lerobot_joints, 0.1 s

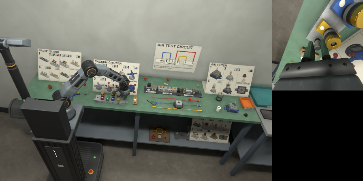R joints 58 41 91 0 48 165, 326 -428 67, -1 1 -100, 68 73 0, 23. Torso joints 532. Base. Camera -922 -566 1323, 73 2 -68, 8 -100 5
{"j1.pos": 58.1, "j2.pos": 41.3, "j3.pos": 91.5, "j4.pos": -0.4, "j5.pos": 47.8, "j6.pos": 165.1, "grip.pos": 24, "t1.pos": 531.7, "forward.pos": 0.0, "left.pos": 0.0, "turn_left.pos": 0.0}

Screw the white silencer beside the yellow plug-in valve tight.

{"j1.pos": 58.0, "j2.pos": 41.2, "j3.pos": 91.5, "j4.pos": -0.5, "j5.pos": 47.8, "j6.pos": 158.7, "grip.pos": 34, "t1.pos": 531.7, "forward.pos": 0.0, "left.pos": 0.0, "turn_left.pos": 0.0}
